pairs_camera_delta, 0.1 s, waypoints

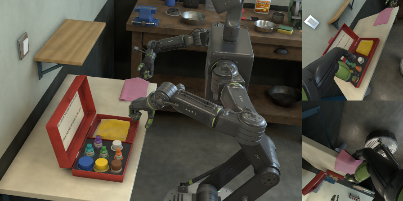R -69 -135 2292, -33 42 -84, -4 89 46, 52, tips 15 13 124, 24 81 125, 6 81 125, -10 40 66, -21 39 59. L -36 79 1581, -12 81 58, 70 48 -53, 40, tips 15 -19 124, 23 -74 125, 6 -75 125, -10 -40 66, -21 -39 60. Base. Camera 1965, 5 -85 -53

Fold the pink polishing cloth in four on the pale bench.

R: position x=+0 y=-2 z=-1 rotation rx=+3.1 ry=+0.2 rz=-0.1 grip=-7 thumb thumb_x=+0 thumb_y=+4 thumb_z=+0 index index_x=+0 index_y=-4 index_z=+0 middle middle_x=+0 middle_y=-4 middle_z=+0 ring ring_x=+0 ring_y=+0 ring_z=+0 little little_x=+1 little_y=+0 little_z=+1 | L: position x=+0 y=+0 z=-1 grip=-1 thumb thumb_x=+0 thumb_y=+0 thumb_z=+0 index index_x=+0 index_y=+1 index_z=+0 middle middle_x=+0 middle_y=+0 middle_z=+1 ring ring_x=+0 ring_y=+0 ring_z=+0 little little_x=+0 little_y=+0 little_z=-1 | base forward=+0 left=+0 turn_left=+0.0
